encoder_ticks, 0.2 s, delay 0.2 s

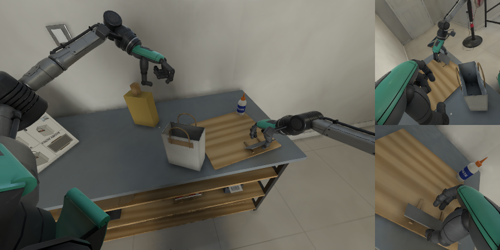R joints 89 18 -101 63 90 -35 -2, 637 13 49, 1 3 -100, 68 73 3, 49, tips 15 15 125, 24 78 125, 6 79 125, -10 42 60, -22 41 54. L joints 103 73 -79 75 130 -91 -50, 489 374 309, -17 -20 -97, -47 88 -10, 29, tips 16 -16 107, 16 -77 108, 6 -44 74, -10 -40 66, -22 -39 60. Torso joints 222. Base. Head 30 34. Camera 143 45 529, 62 42 -66, 50 -87 -8
3060,2254,903,2764,3069,1647,2025,49,15,15,125,24,78,125,6,79,125,-10,42,60,-22,41,54,3217,2876,1150,2899,3530,1014,1481,29,16,-16,107,16,-77,108,6,-44,74,-10,-40,66,-22,-39,60,222,0,0,2048,2390,2434

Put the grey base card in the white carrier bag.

3061,2254,904,2765,3069,1646,2025,50,15,14,125,24,79,125,6,79,126,-10,41,63,-22,40,56,3217,2876,1150,2899,3530,1014,1481,29,16,-16,107,16,-78,108,6,-44,73,-10,-40,66,-21,-39,60,221,0,0,2048,2390,2434
